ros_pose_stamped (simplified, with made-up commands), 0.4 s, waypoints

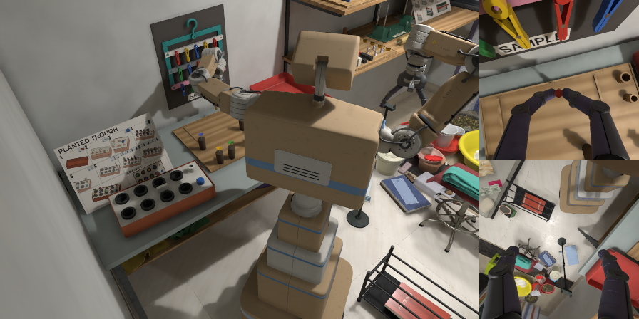R 292 -251 379, 0 0 -100, 0 100 0, 126, tips 0 -74 146, 0 74 147. L 444 662 150, 28 33 -90, 76 -65 0, 7, tips 0 12 146, 0 -12 146. Base. Camera -948 -227 1127, 66 36 -66, 44 -90 -5
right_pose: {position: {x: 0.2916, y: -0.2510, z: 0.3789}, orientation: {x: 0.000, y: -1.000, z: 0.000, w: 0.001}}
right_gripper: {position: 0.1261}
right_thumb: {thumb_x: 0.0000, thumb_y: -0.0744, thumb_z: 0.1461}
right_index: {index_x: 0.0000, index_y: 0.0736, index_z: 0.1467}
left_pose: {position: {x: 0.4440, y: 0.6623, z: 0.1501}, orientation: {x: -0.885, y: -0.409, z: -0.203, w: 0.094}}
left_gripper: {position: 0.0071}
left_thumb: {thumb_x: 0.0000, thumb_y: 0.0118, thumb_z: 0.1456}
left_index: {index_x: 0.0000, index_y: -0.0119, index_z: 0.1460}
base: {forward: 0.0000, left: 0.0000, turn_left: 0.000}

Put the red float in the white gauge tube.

right_pose: {position: {x: 0.2915, y: -0.2511, z: 0.3789}, orientation: {x: 0.000, y: -1.000, z: 0.000, w: 0.001}}
left_pose: {position: {x: 0.3170, y: 0.7468, z: 0.1496}, orientation: {x: -0.807, y: -0.546, z: -0.186, w: 0.124}}
left_gripper: {position: 0.0000}
left_thumb: {thumb_x: 0.0000, thumb_y: -0.0009, thumb_z: 0.1398}
left_index: {index_x: 0.0000, index_y: 0.0060, index_z: 0.1374}
